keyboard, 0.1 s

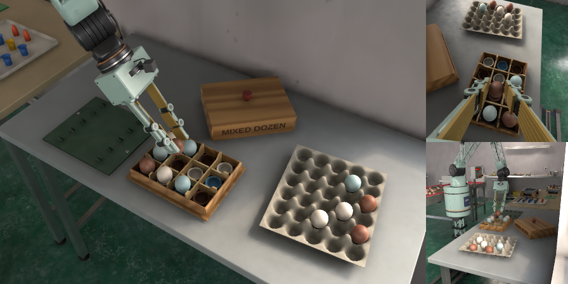R -95 762 741, 51 83 -22, -41 0 -91, 39. Base. Camera 876, 0 72 69, 100 -1 0

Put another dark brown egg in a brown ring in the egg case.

> f5 x5
